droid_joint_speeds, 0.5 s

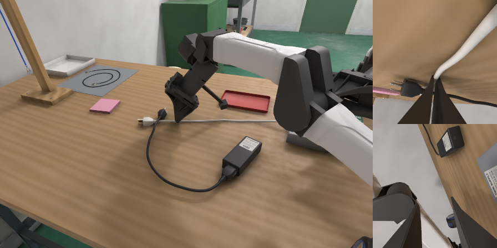R joints 78 -14 158 -36 113 -81, 237 19 122, 56 77 -29, -20 -22 -96, 42. L joints 32 73 18 66 125 50, 592 46 13, 59 31 -75, -44 90 3, 4. Camera 353 539 396, 32 -74 -59, -93 -37 -4

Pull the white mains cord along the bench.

[0.00, 0.00, 0.00, 0.00, 0.00, 0.00, 0.43, 0.00, -0.35, 0.72, -0.62, -0.19, -0.61, 0.98]
